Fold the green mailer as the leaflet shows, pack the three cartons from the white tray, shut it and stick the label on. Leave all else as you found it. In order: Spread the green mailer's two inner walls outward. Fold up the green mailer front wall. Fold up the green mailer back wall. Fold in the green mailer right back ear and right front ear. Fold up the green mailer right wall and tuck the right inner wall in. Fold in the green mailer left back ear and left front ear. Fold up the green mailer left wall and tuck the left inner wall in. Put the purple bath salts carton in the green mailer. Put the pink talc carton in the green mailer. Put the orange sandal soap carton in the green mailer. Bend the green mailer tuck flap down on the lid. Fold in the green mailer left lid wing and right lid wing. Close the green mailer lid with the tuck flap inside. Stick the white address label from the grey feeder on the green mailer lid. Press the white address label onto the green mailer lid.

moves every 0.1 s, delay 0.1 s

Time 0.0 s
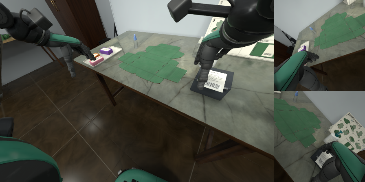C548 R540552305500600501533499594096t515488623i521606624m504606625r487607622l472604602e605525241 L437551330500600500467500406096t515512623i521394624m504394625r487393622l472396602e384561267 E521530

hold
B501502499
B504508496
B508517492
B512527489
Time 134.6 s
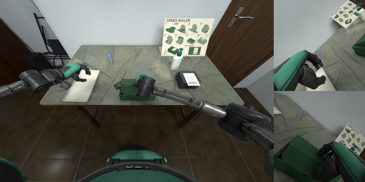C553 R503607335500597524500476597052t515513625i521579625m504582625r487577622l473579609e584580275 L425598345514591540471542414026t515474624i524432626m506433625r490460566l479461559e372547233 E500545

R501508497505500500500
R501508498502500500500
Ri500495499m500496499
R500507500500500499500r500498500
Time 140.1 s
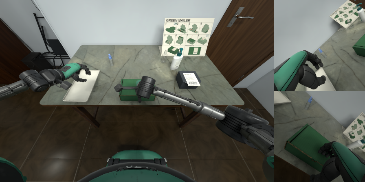C553 R503614325500600501499499600070t515504625i521589626m504591625r487590621l473590609e583582273 L425598345514591540471542414026t515474624i524432626m506433625r490460566l479461559e372547233 E500545

R502478500500500500500t500511500i500488500m500488500r500487500l499490500
R511472509504500500500t500511500i500489500m500488500r500488500
R522476519508500500500t500510500i500488500m500488500r500488500l499491499
R534483529512500500500t500510500i500495500m500489500r500495500l500496500e529485493
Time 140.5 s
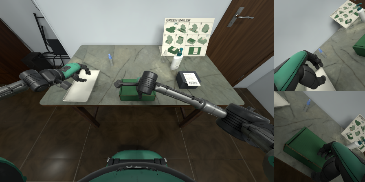C553 R504607326500600503499497600049t515514625i521578626m504579625r488578621l473579609e584580274 L425598345514591540471542414026t515474624i524432626m506433625r490460566l479461559e372547232 E500545

R543487534515501500500t500509500i500494500m500495500r500495500l500495500e536484486
R549490532516501500500t500504500i500496500m500496500r500497500l500496500e540484478
R553491527515500500500i500498500
R556491522514500500500t501508498i500495499m500496499
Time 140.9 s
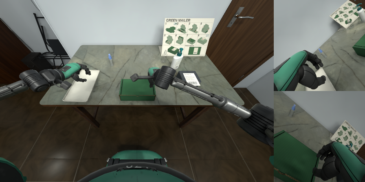C553 R521601340500598522500478598030t515524625i521570626m504570626r488570621l472573609e598574269 L425598345514591540471542414026t515474624i524432626m506433625r490460566l479461559e372547232 E500545

R558492518514500500500t500501500i500499500m500500499
R559493514514500500500m500501500
R559493510513500501500
R560493500513501501500i500501500e531464459
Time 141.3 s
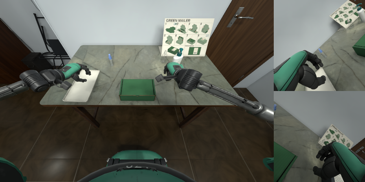C553 R545598349500591542499458591026t515526624i521567625m504568625r488569621l472571609e614566255 L425598345514591540471542414026t515474624i524432626m506433625r490460566l479461559e372547233 E500545

R561492491513501500500e528456457
R561492487513501500500e522451459
R560493485514500500500
R556493476515500500500
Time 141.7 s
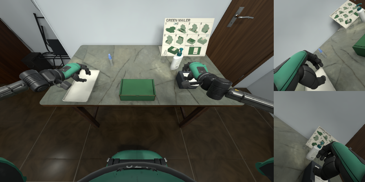C553 R570594348500581558500442581028t515525625i521568625m504569625r488569621l472571609e625548238 L425598345514591540471542414026t515474624i524432626m506433625r490460566l479461559e372547233 E500545

R550492467516501500500
R545490460517501500500
R540490460517500500500
R524493473512499501500
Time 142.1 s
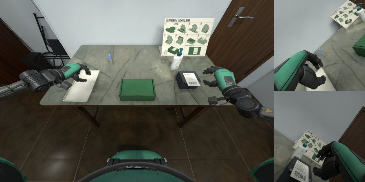C553 R590591338501569573500427569028t515525625i521568625m504569625r488569621l472571609e627526226 L425598345514591540471542414026t515474624i524432626m506433625r490460566l479461559e372547232 E500545

R509498490
hold
hold
hold
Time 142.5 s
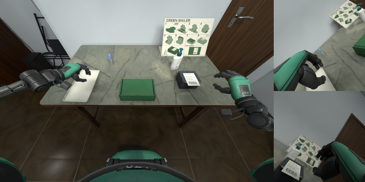C553 R598588329499559581500419559028t515525625i521568625m504569625r488569621l472571609e626521223 L425598345514591540471542414026t515474624i524432626m506433625r490460566l479461559e372547233 E500545

hold
R500498500
hold
R500499500
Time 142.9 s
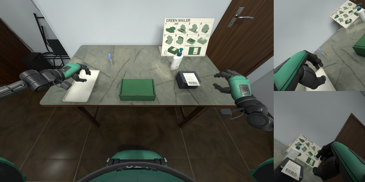C553 R598588329500558581500419558028t515525625i521568625m504569625r488569621l472571609e626521223 L425598345514591540471542414026t515474624i524432626m506433625r490460566l479461559e372547233 E500545

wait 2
B497502500
B489508500
B478516500
B470521500
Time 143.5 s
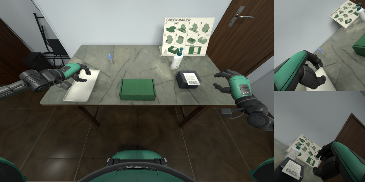C553 R598589329499559581500419559028t515525625i521568625m504569625r488569621l472571609e625521222 L424598345514591540471542414026t515474624i524432626m506433625r490460566l479461559e371547231 E500545

L497498495501500500500 B469522500
B476517500
B488509500
hold
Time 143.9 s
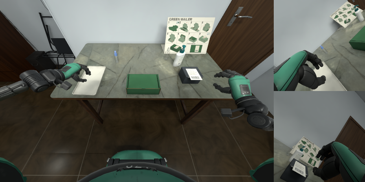C553 R598587330500558582500418558028t515525625i521568625m504569625r488569621l472571609e627521225 L425598346514590541471543415026t515474624i524432626m506433625r490460566l479461559e373547234 E500545

hold
hold
hold
hold
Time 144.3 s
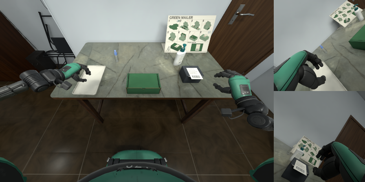C553 R598589329499559581500419559028t515525625i521568625m504569625r488569621l472571609e625521222 L424598345513591540471542414026t515474624i524432626m506433625r490460566l479461559e371547231 E500545

L499499499
hold
hold
hold
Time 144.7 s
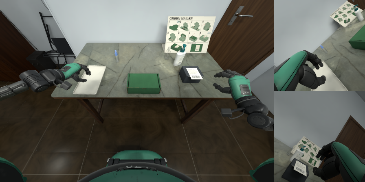C553 R598588329500558581500419558028t515525625i521568625m504569625r488569621l472571609e626521223 L425598345514591540471542414026t515474624i524432626m506433625r490460566l479461559e372547233 E500545

hold
R500522507505500500500
R500545515510500500500
R499555520511500500500
